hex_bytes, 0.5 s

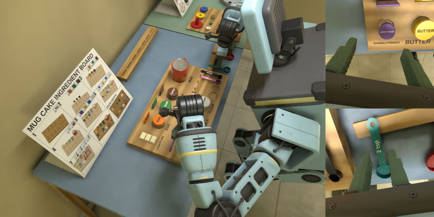R 279 895 924, 0 100 0, 30 0 95, 26. L 73 795 425, 0 100 0, 61 0 79, 70. Base. Camera 941, -1 81 58, 100 1 0

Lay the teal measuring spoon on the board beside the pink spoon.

8017FE94A800800800C3D8008008008008008005E1800800800
